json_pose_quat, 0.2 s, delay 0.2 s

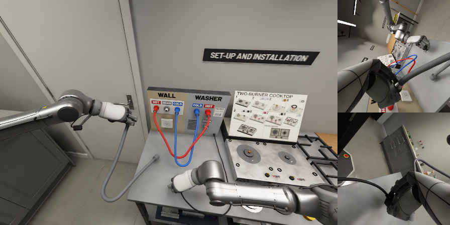R 409 5 914, 37 19 -91, -47 88 0, 22, tips 15 29 134, 26 67 135, 8 67 136, -11 47 60. L 551 265 1181, 55 -14 -82, 6 99 -12, 24, tips 15 -29 134, 25 -69 135, 7 -69 135, -11 -47 60. Base. Camera 141 14 1591, 77 11 -62, 14 -99 0
{"right": {"position": [0.409, 0.005, 0.914], "rotation": [0.209, -0.237, 0.947, 0.050], "gripper": 0.022, "thumb": [0.015, 0.029, 0.134], "index": [0.026, 0.067, 0.135], "middle": [0.008, 0.067, 0.136], "ring": [-0.011, 0.047, 0.060]}, "left": {"position": [0.551, 0.265, 1.181], "rotation": [0.290, 0.012, 0.954, -0.069], "gripper": 0.024, "thumb": [0.015, -0.029, 0.134], "index": [0.025, -0.069, 0.135], "middle": [0.007, -0.069, 0.135], "ring": [-0.011, -0.047, 0.060]}, "base": [0.000, 0.000, 0.000]}

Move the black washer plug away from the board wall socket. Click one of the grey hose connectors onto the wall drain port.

{"right": {"position": [0.423, 0.059, 0.893], "rotation": [0.210, -0.251, 0.943, 0.055], "gripper": 0.007, "thumb": [0.019, 0.066, 0.118], "index": [0.023, 0.050, 0.129], "middle": [0.006, 0.048, 0.126]}, "left": {"position": [0.549, 0.265, 1.172], "rotation": [0.284, 0.012, 0.956, -0.070], "gripper": 0.009, "thumb": [0.015, -0.066, 0.119], "index": [0.023, -0.051, 0.129], "middle": [0.006, -0.051, 0.127]}}
